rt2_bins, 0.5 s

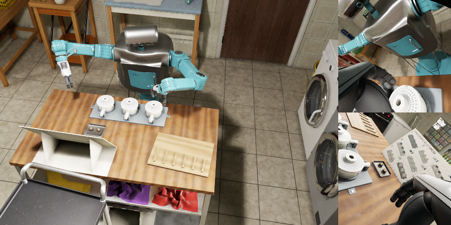R 508 -368 167, 0 1 -100, 90 43 0, 46, tips 15 16 124, 21 77 125, 4 77 125. L 531 180 136, 0 -1 -100, 71 70 -1, 83, tips 15 2 125, 21 -96 126, 4 -96 125. Base. Camera 1863 406 1418, -69 -9 -72, -15 99 2

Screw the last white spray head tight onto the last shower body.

0 128 100 134 128 128 128 133 128 128 128 128 128 128 128 128 128 127 180 156 128 127 112 30 128 128 128 128 128 128 128 128 128 128 128 128
